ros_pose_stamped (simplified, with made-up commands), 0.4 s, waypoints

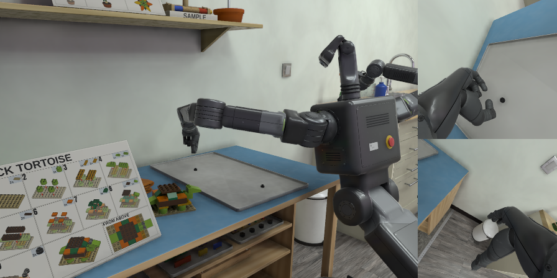R 321 -388 1002, 0 0 -100, 100 0 0, 96, tips 15 -12 123, 21 106 124, 4 106 125, -13 107 122, -28 104 102. L 619 309 828, 0 0 -100, -76 65 0, 10, tips 17 -29 107, 18 -65 108, 6 -43 74, -10 -40 66, -21 -39 60. Base. Camera -657 1149 1254, 79 -57 -23, -58 -81 0
right_pose: {position: {x: 0.3214, y: -0.3883, z: 1.0022}, orientation: {x: -0.707, y: -0.707, z: 0.000, w: 0.001}}
right_gripper: {position: 0.0960}
right_thumb: {thumb_x: 0.0149, thumb_y: -0.0120, thumb_z: 0.1231}
right_index: {index_x: 0.0211, index_y: 0.1056, index_z: 0.1242}
right_middle: {middle_x: 0.0039, middle_y: 0.1063, middle_z: 0.1253}
right_ring: {ring_x: -0.0125, ring_y: 0.1067, ring_z: 0.1216}
right_little: {little_x: -0.0282, little_y: 0.1044, little_z: 0.1022}
left_pose: {position: {x: 0.6194, y: 0.3092, z: 0.8279}, orientation: {x: 0.416, y: -0.910, z: -0.001, w: 0.002}}
left_gripper: {position: 0.0102}
left_thumb: {thumb_x: 0.0173, thumb_y: -0.0289, thumb_z: 0.1066}
left_index: {index_x: 0.0175, index_y: -0.0649, index_z: 0.1080}
left_middle: {middle_x: 0.0065, middle_y: -0.0432, middle_z: 0.0745}
left_ring: {ring_x: -0.0097, ring_y: -0.0403, ring_z: 0.0660}
left_little: {little_x: -0.0214, little_y: -0.0394, little_z: 0.0595}
base: {forward: 0.0000, left: 0.0000, turn_left: 0.000}

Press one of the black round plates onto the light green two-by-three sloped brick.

right_pose: {position: {x: 0.3214, y: -0.3878, z: 1.0025}, orientation: {x: -0.707, y: -0.707, z: 0.000, w: 0.001}}
left_pose: {position: {x: 0.6254, y: 0.3032, z: 0.7786}, orientation: {x: 0.404, y: -0.915, z: -0.001, w: -0.001}}
left_gripper: {position: 0.0100}
left_thumb: {thumb_x: 0.0173, thumb_y: -0.0286, thumb_z: 0.1071}
left_index: {index_x: 0.0174, index_y: -0.0652, index_z: 0.1085}
left_middle: {middle_x: 0.0065, middle_y: -0.0433, middle_z: 0.0742}
left_ring: {ring_x: -0.0099, ring_y: -0.0404, ring_z: 0.0657}
left_little: {little_x: -0.0209, little_y: -0.0392, little_z: 0.0587}
